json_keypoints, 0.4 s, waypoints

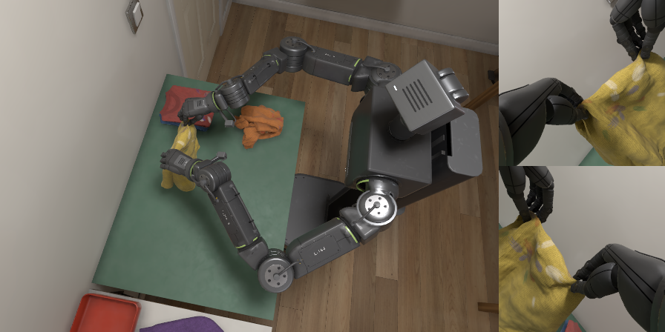R 655 13 268, 36 12 -92, 87 30 38, 0, tips 13 32 105, 18 44 106, 1 45 105, -11 39 102, -23 40 92. L 654 154 269, 36 -12 -92, -88 29 -38, 1, tips 13 -44 103, 17 -59 105, 3 -57 106, -10 -52 103, -23 -53 92. Base. Camera 417 459 1155, 1 -36 -93, -98 -20 7
{"right": {"points": [611.9, -1.8, 379.3, 646.4, 9.9, 264.5, 664.1, 16.0, 272.2], "thumb": [13.3, 31.6, 105.4], "index": [18.1, 44.2, 106.1], "middle": [1.3, 44.8, 105.4], "ring": [-10.8, 38.8, 102.4], "little": [-23.2, 39.7, 91.7]}, "left": {"points": [610.5, 168.3, 379.3, 645.0, 156.7, 264.5, 663.7, 150.5, 272.7], "thumb": [12.8, -44.4, 102.9], "index": [16.7, -59.3, 105.3], "middle": [3.5, -57.3, 105.8], "ring": [-10.3, -51.7, 102.5], "little": [-23.1, -53.4, 91.5]}, "base": [0.0, 0.0, 0.000]}

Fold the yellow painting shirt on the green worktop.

{"right": {"points": [624.3, -3.2, 405.9, 662.9, 9.2, 292.4, 680.2, 14.9, 300.7], "thumb": [18.4, 70.5, 82.5], "index": [15.1, 20.4, 93.9], "middle": [4.2, 35.7, 100.7], "ring": [-10.5, 38.6, 102.0], "little": [-23.4, 40.4, 91.7]}, "left": {"points": [622.9, 169.8, 405.3, 661.7, 157.1, 292.0, 679.1, 151.6, 300.3], "thumb": [17.6, -74.3, 83.0], "index": [16.6, -38.9, 98.7], "middle": [3.9, -44.9, 101.3], "ring": [-10.2, -51.2, 102.4], "little": [-23.1, -53.5, 91.5]}}
